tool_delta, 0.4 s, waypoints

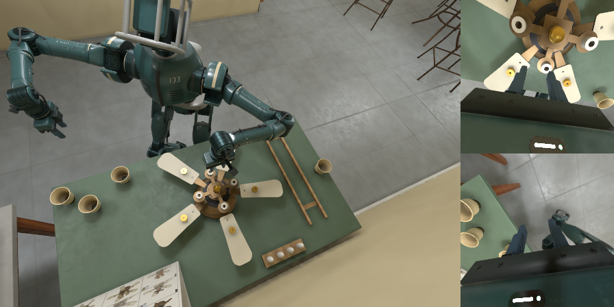R -609 829 463, 0 100 0, -22 0 98, 44. L 35 809 321, 0 100 0, -92 0 -39, 40. Base. Camera 1024, 10 90 43, 99 -11 0

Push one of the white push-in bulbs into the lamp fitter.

R500500500500500500500 L500500500500500500500 B483537373
